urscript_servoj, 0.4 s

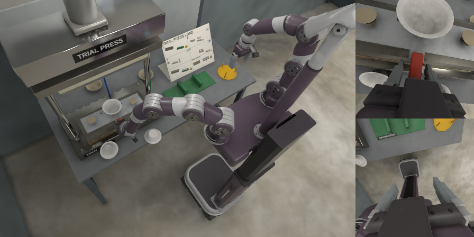R joints -8 -6 6 127 0 53 8, 315 -152 1267, 0 0 -100, 0 -100 0, 94. L joints 50 61 25 73 -78 -31 33, 484 515 950, 65 -2 -76, -2 -100 1, 55. Torso joints 884. Base. Camera -241 709 2209, 39 -34 -85, -56 -82 7
servoj([-0.1364, -0.1026, 0.0997, 2.2120, 0.0008, 0.9323, 0.1356]) # right
rq_move(0) # right
servoj([0.8690, 1.0629, 0.4325, 1.2787, -1.3590, -0.5449, 0.5775]) # left
rq_move(105) # left
set_torso([0.884])
set_base([0.000, 0.000, 0.0000])

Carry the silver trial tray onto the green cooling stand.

servoj([-0.1388, -0.1007, 0.0997, 2.2102, -0.0002, 0.9333, 0.1388]) # right
servoj([0.8601, 1.1153, 0.4290, 1.2304, -1.3404, -0.5401, 0.5670]) # left
set_base([0.000, 0.000, -0.0003])
